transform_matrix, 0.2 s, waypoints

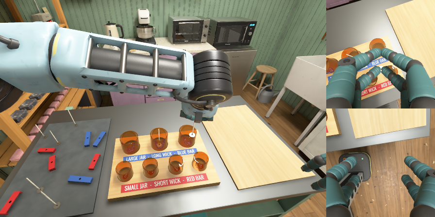R 283 -382 232, 20 -1 -98, -4 -100 0, 76, tips 19 -46 131, 19 46 131, -19 46 131, -19 -47 131. L 479 -118 259, 59 -14 -80, -24 -97 -1, 0, tips 19 7 130, 19 -6 130, -19 -7 132, -19 9 131. Base. Camera 138 -6 547, 78 -3 -62, -4 -100 0
right matrix: 0.978 -0.041 0.204 0.283 -0.040 -0.999 -0.011 -0.382 0.205 0.003 -0.979 0.232; gripper: 0.076; thumb: 0.019 -0.046 0.131; index: 0.019 0.046 0.131; middle: -0.019 0.046 0.131; ring: -0.019 -0.047 0.131
left matrix: 0.773 -0.244 0.586 0.479 -0.200 -0.970 -0.140 -0.118 0.602 -0.009 -0.798 0.259; gripper: 0.000; thumb: 0.019 0.007 0.130; index: 0.019 -0.006 0.130; middle: -0.019 -0.007 0.132; ring: -0.019 0.009 0.131
base: 0.000 0.000 0.000

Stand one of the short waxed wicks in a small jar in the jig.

right matrix: 0.978 -0.041 0.205 0.283 -0.039 -0.999 -0.011 -0.382 0.205 0.002 -0.979 0.232; gripper: 0.077; thumb: 0.018 -0.046 0.132; index: 0.019 0.047 0.131; middle: -0.019 0.047 0.131
left matrix: 0.769 -0.265 0.581 0.458 -0.212 -0.964 -0.159 -0.155 0.603 -0.001 -0.798 0.227; thumb: 0.019 0.005 0.130; index: 0.019 -0.003 0.129; middle: -0.019 -0.001 0.130; ring: -0.019 0.003 0.129
